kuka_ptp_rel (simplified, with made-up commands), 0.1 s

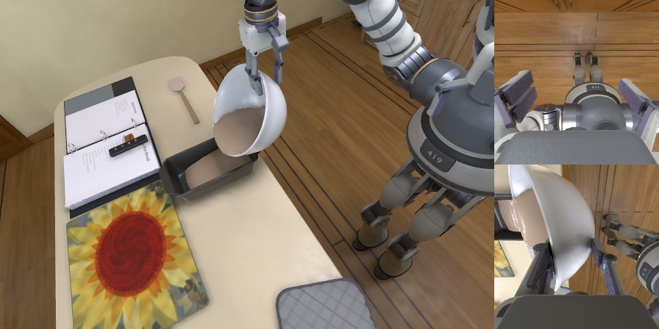R joints 165 17 27 51 -29 -106 99, 429 -271 247, 0 0 -100, -100 0 0, 46. L joints 170 22 75 80 -30 -111 62, 265 96 291, 0 0 -100, 0 -100 0, 120. Torso joints 422. Camera 660 226 656, -16 -58 -80, -89 43 -13

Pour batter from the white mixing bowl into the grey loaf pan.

R: PTP_REL {A1 0.81, A2 0.56, A3 -0.11, A4 1.73, A5 -0.17, A6 1.73, A7 0.44}
R: GRIP(40.6)
L: PTP_REL {A1 0.05, A2 -0.01, A3 0.02, A4 0.04, A5 0.04, A6 0.01, A7 0.05}
